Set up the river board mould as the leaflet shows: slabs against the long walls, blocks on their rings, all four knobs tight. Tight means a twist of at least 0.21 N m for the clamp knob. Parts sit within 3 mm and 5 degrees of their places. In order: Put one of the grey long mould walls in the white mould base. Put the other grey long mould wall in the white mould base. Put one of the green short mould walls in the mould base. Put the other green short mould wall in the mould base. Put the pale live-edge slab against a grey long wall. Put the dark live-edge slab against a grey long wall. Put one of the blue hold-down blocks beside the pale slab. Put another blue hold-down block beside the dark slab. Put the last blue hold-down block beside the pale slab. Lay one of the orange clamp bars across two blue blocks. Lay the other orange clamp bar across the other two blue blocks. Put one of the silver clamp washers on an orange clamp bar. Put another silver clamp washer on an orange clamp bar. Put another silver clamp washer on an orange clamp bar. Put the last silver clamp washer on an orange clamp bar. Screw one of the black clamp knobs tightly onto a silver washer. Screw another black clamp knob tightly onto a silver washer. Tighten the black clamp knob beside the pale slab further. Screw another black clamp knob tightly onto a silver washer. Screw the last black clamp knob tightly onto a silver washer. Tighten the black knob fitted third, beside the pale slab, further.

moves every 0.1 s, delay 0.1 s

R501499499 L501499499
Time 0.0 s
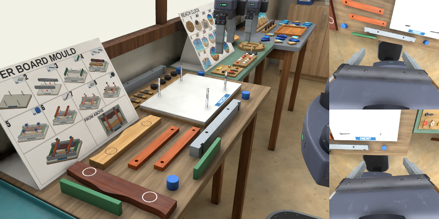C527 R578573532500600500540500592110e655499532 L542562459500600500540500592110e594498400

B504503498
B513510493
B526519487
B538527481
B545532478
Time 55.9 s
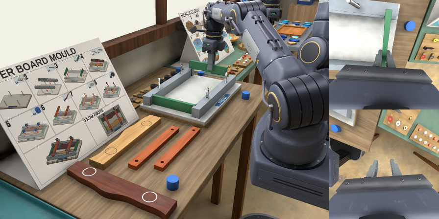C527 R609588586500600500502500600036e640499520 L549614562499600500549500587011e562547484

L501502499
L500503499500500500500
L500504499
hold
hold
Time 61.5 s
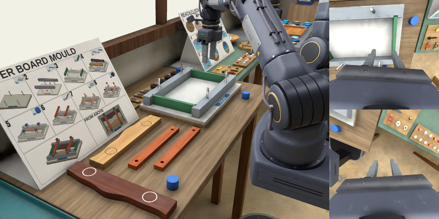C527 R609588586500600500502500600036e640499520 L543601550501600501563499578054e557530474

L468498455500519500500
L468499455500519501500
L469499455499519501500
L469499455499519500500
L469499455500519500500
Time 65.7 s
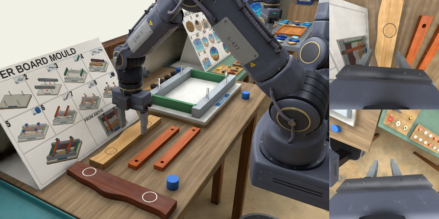C527 R609588585500600500502500600036e640499520 L477628458500600500587500451068e518517415

L501507499
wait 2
L500499499500500500460
L500499499500500500460
L500499499500500500460
L501499500500500500460
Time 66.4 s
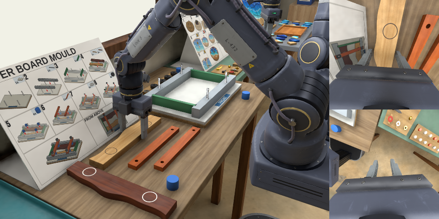C527 R609588585500600500502500600036e640499520 L477631458500600500587500451068e517519416

L501499500500500500490
L501499500500500500490
L500498499500500500490
L500492499
L500482500
L503468503
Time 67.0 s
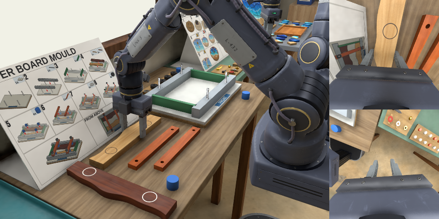C527 R609588585500600500502500600036e640499520 L477630458501600500587499451058e517519416

L507456507
L516455516
L525464526
L532479534
L535489538
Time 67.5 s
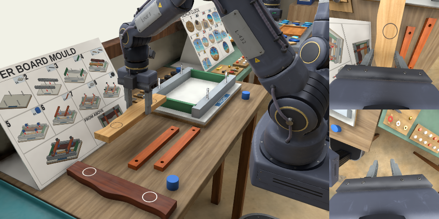C527 R609588585500600500502500600036e640499520 L483611465500600500587500451058e525511414

L537496540
L537498540
L538499541
L538499541
L538499540
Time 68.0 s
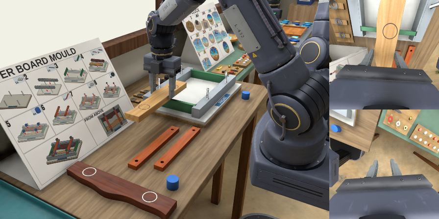C527 R609588586500600500502500600036e640499520 L501609486500600500587500451058e530510425

L537499539
L536499539
L536499539
L537499540
L538499541e518508534
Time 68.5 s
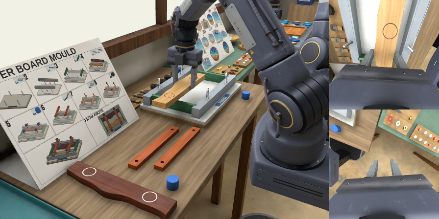C527 R609588586500600500502500600036e640499520 L520609507500600500587499451058e535512440

L537499540
L535499538
L529502530
L520506520
L509507509
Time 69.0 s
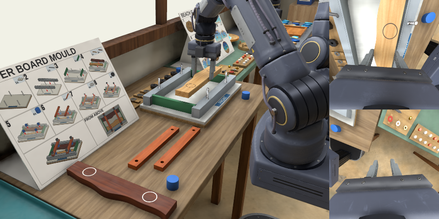C527 R609588586500600500502500600036e640499520 L537610527500600499587499451058e543518456

L503507503
L500504499
L500502498
hold
hold
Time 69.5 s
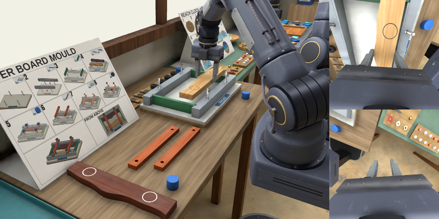C527 R609588586500600500502500600036e640499520 L540613530500600500587500451058e544520459

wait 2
L500500500
L500502500
L500503500
L500502499
L500502499
L500502498
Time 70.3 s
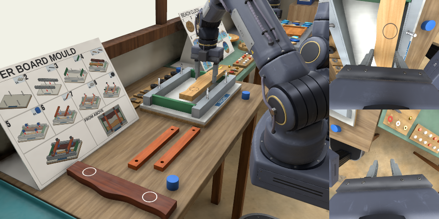C527 R609588586500600500502500600036e640499520 L540614530500600500587500451058e544521460

L500503498
L500503499
hold
hold
hold
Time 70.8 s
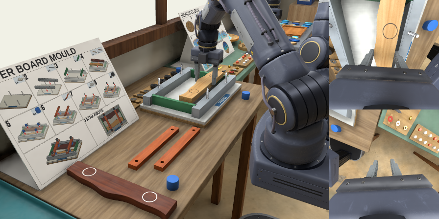C527 R609588586500600500502500600036e640499520 L540616530500600500587500451058e544521461

hold
L501503498
L501509498
L500514498
L500515499
L501512499
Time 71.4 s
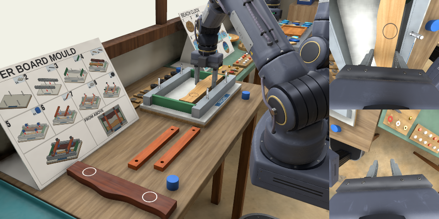C527 R609588586500600500502500600036e640499520 L540621530500600500587500451058e544522462

L501508499
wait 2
L500499499
hold
L500499499500500500515
L500499499500500500504
hold
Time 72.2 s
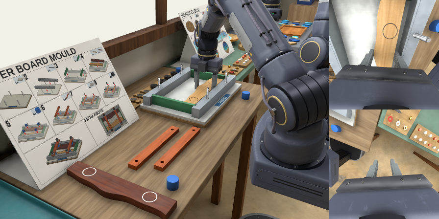C527 R609588586500600500502500600036e640499520 L540624530500600500587500451058e543524463

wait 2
L501499499
hold
L501498499499500498500
L500498499497500495500
L499497499494500490500
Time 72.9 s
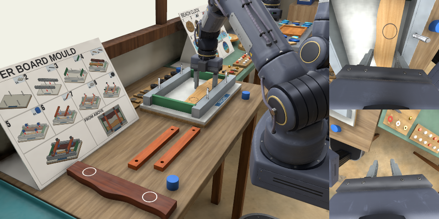C527 R609588586500600500502500600036e640499520 L540624530501600499587499451062e543525463

L499495499492500486500
L500494499491500484500
L500495499491500484500
L500495499492500485500
L500496498493500487500
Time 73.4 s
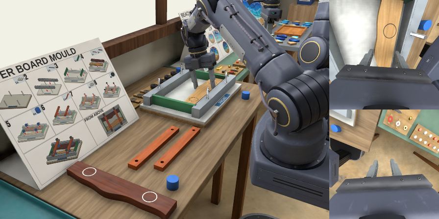C527 R609588586500600500502500600036e640499520 L539622530524596486584472453062e535535467

L504497496495500492500
L507498494497500496500
L510498494
L508499495
hold
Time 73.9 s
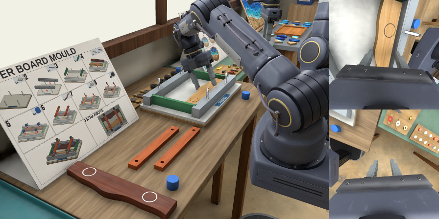C527 R609588586500600500502500600036e640499520 L541621529537591479579457456062e532540469

L502500498
hold
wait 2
L497492500
L492483499500499500505
L483474491500496502500
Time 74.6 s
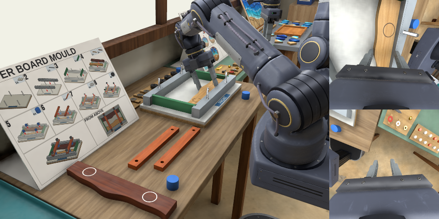C527 R609588586500600500502500600036e640499520 L542620529537591479579458456062e533539468

L475471479498492504500
L472478464497488506500
L472489454497485507500
L473497448497484507500
L473499448497484507500
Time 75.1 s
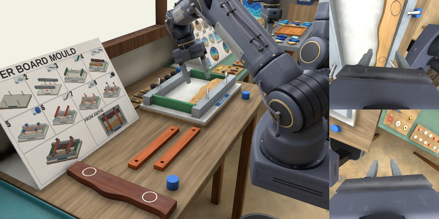C527 R609588586500600500502500600036e640499520 L531610516533593482588463470067e529527456

L473499447497484507500
L474499448497484507500
L473499447497484507500
L474499448498484507500
L474499447498483507500
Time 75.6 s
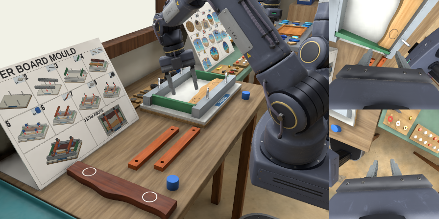C527 R609588586500600500502500600036e640499520 L517609490526595485596473498067e528514436

L474499447498483506500
L474499448498483506500
L473499447499483506500
L474499448499484506500
L473499447499483506500
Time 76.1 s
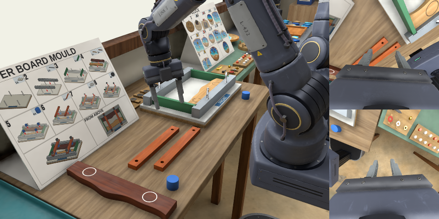C527 R609588586500600500502500600036e640499520 L505609466520597489595484526067e531507418

L474499448499483506500
L475499449500484506500
L474499448500483506500
L473499448500483506500
L474499448501483505500
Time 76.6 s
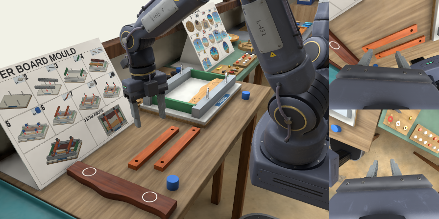C527 R609588585500600500502500600036e640499520 L490609436511599494583494556067e535504404

L474499448501483505500
L473499447501482505500
L474501449501483505500
L475507450501484505500
L478515456501486504500
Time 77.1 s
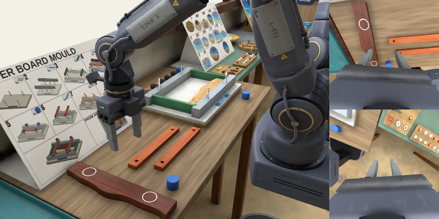C527 R609588585500600500502500600036e640499520 L477609410504600498562499578067e536504396

L485523470501490503500
L493526485501495502500
L499519495
L501509499
L501502500500500500500
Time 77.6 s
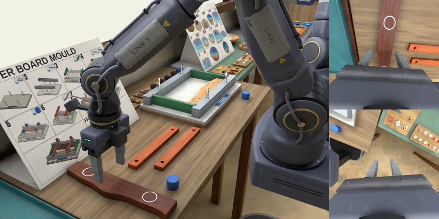C527 R609588585500600500502500600036e640499520 L470619397500600500550500587067e529509394

L501501500
hold
hold
hold
L501504500
L501509501
